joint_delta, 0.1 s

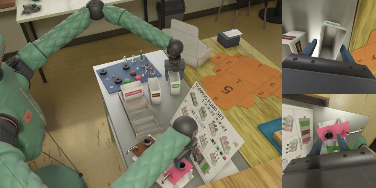R joints 108 56 -104 98 -81 89 -83, 803 -378 145, 0 0 -100, -84 -55 0, 49. L joints 113 31 -125 81 114 -72 123, 922 214 87, 0 0 -100, 99 -12 0, 76. Torso joints 521. Camera 597 -959 1082, 8 73 -68, 99 -16 -6

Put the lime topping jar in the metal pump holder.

L497501506499496496501500
